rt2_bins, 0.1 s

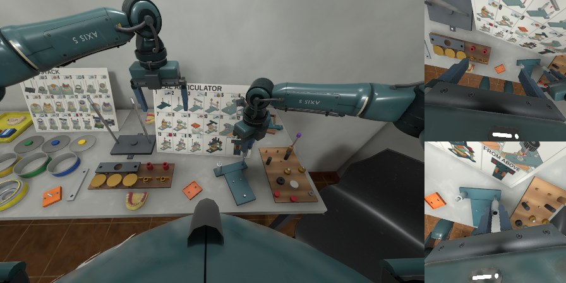R 465 -134 122, 0 0 -100, 55 -84 0, 17. L 505 126 270, 0 0 -100, 0 -100 0, 110. Base. Head -2 47. Camera 109 -2 533, 69 -2 -73, -3 -100 0

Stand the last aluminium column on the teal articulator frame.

0 128 128 122 128 128 128 226 128 128 128 128 128 128 0 128 128 128 128 128
